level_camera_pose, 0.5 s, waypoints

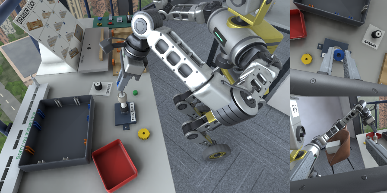R 61 229 859, 24 7 -97, -97 4 -24, 110. L -82 395 390, -41 91 -7, -17 0 99, 21. Base. Camera 564, -1 76 65, 100 1 0
R515557465524507403403504476110 L480599348459591493483500599021 B500500500

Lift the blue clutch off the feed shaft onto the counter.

L477597366458591498495500600012
